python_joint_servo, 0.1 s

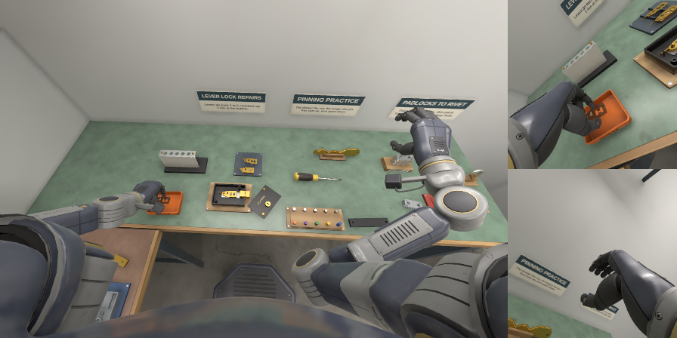R joints -38 17 89 123 50 -66 -53, 479 -357 354, 77 -4 -64, 64 -3 77, 50, tips 15 14 124, 21 79 126, 4 79 125, -12 80 122, -28 82 109. L joints 87 81 -143 104 -7 -23 93, 369 361 64, 3 0 -100, -100 -1 -3, 11, tips 15 -29 125, 15 -66 125, 7 -44 67, -10 -41 59, -21 -41 54. Torso joints 773. Base. Head 3 58. Camera 101 5 739, 53 3 -85, 5 -100 0
right.servo_j([-0.656, 0.296, 1.550, 2.151, 0.867, -1.148, -0.924])
right.gripper.move(0.050)
right.move_thumb(0.015, 0.014, 0.124)
right.move_index(0.021, 0.079, 0.126)
right.move_middle(0.004, 0.079, 0.125)
right.move_ring(-0.012, 0.080, 0.122)
right.move_little(-0.028, 0.082, 0.109)
left.servo_j([1.527, 1.406, -2.500, 1.810, -0.116, -0.403, 1.624])
left.gripper.move(0.011)
left.move_thumb(0.015, -0.029, 0.125)
left.move_index(0.015, -0.066, 0.125)
left.move_middle(0.007, -0.044, 0.067)
left.move_ring(-0.010, -0.041, 0.059)
left.move_little(-0.021, -0.041, 0.054)
torso.move(0.773)
base.move(0.000, 0.000, 0.000)
head.move(0.054, 1.012)

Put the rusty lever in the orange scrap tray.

right.move_index(0.021, 0.080, 0.126)
right.move_little(-0.027, 0.082, 0.109)
left.servo_j([1.511, 1.392, -2.496, 1.793, -0.112, -0.407, 1.623])
left.gripper.move(0.000)
left.move_thumb(0.015, -0.035, 0.123)
left.move_index(0.016, -0.059, 0.124)
left.move_little(-0.021, -0.041, 0.053)
